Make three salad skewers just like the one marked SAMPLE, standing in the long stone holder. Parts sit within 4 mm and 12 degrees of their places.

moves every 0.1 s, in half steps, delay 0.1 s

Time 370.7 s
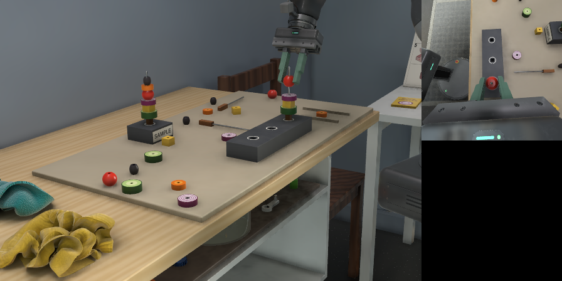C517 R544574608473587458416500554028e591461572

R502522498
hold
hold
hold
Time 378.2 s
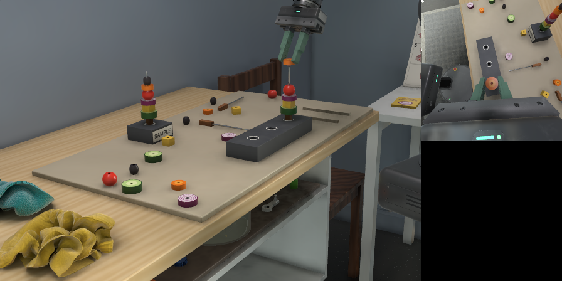C517 R544559608466587463427500568027e599455562

R502526500
R502536498
R502546498
R500542498
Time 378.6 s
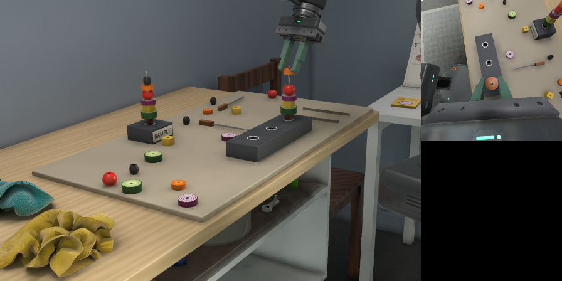C517 R544567607466587463427500568027e596457566

R500530500500500500512
R502516498
hold
hold
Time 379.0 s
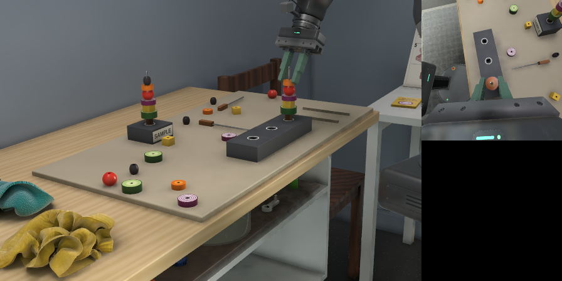C517 R544571608466587463427500568027e594458568

hold
hold
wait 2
R511490511
R519480528
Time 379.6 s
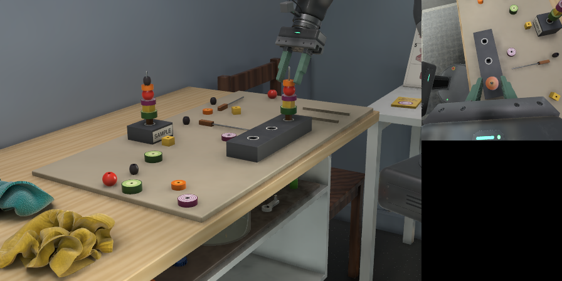C517 R544571608466587463427500568039e594458568

R509482551
R486492568500500500494
R452512565
R424528551
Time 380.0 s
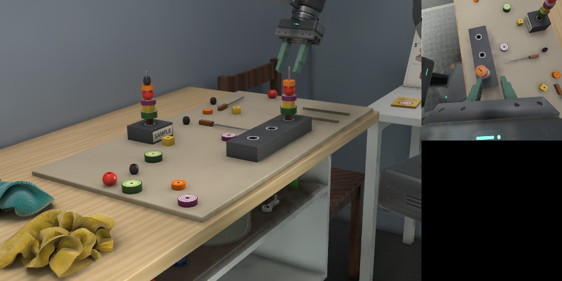C517 R543567620466587463427500568039e594460573

R409534538
R404534529
R402534521
R399534517
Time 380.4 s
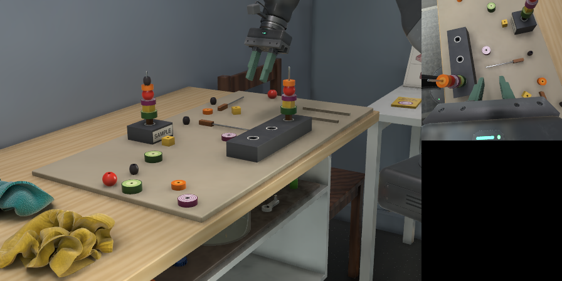C517 R524574629467587463426501568033e582469583

R399534515
R401534511
R400534509
R402532509
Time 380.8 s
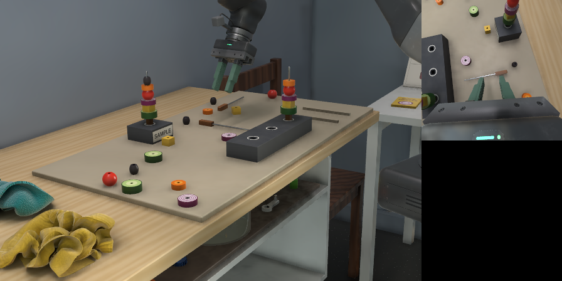C517 R499583633467587463426501568033e564484590

R412530508
R426526507
R446524505
R464524501
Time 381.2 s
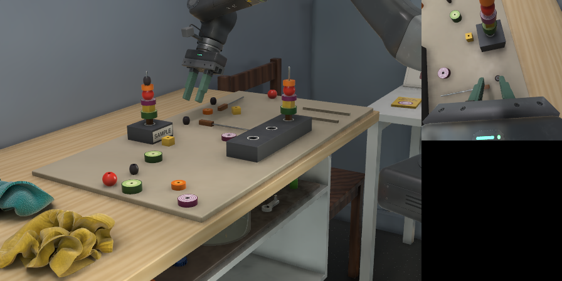C517 R483588635467587463426501568033e556493592

R484518501
R496510500
hold
R502502498
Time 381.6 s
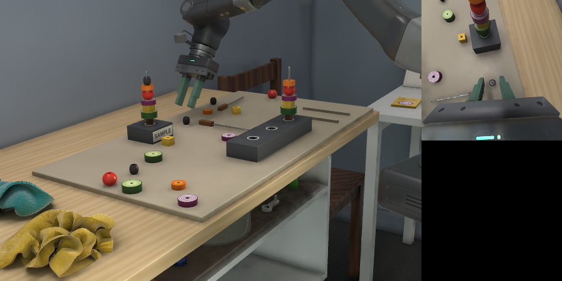C517 R480591635466587463427500568033e553498593

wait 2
R502514500500500500497
R502526500
R502538500
R502542498502500500497
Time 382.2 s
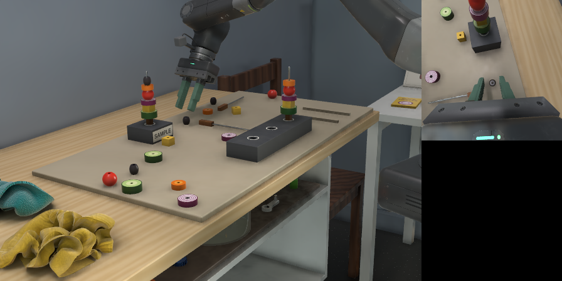C517 R480594635466587463427500568030e552499594

R502536498
R502524498
R502512500
hold
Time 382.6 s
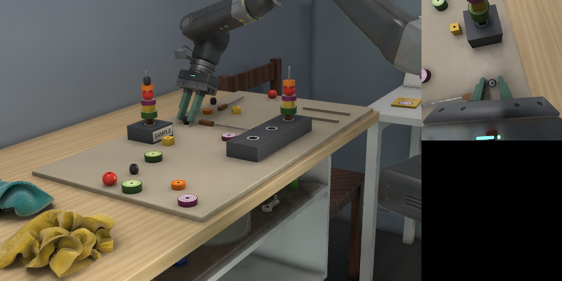C517 R480602635466587464427500568027e550503595

hold
R502500500500500500497
R502500500500500500496
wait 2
R502500498500500502497
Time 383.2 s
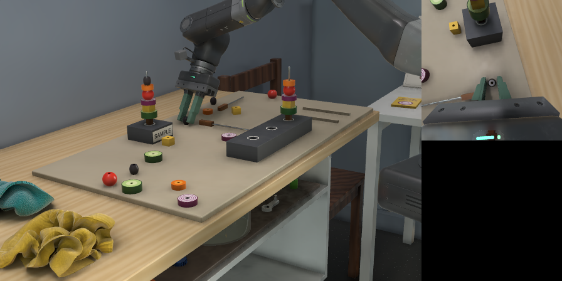C517 R480602635467587464427500568023e550503595

hold
R502500500500500500497
hold
hold
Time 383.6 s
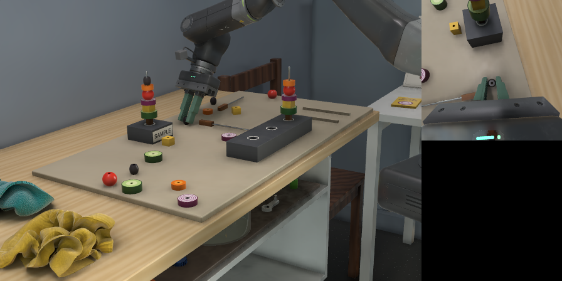C517 R480602635466587464427500568018e550503595

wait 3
R504480498500498500500
R512458495500496500500
R531438487500488500500
R554432479500478500500
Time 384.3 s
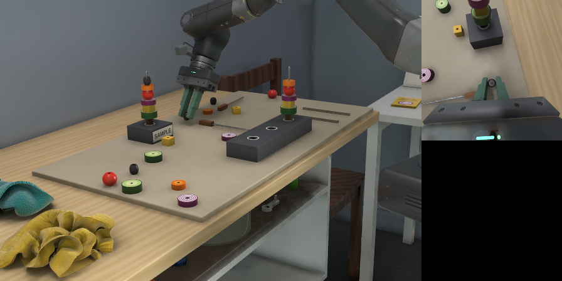C517 R482596634467587463425500566018e553497593

R572432471500470500500
R581438466498464500500
R585442464498462500500
R587442464500462500500
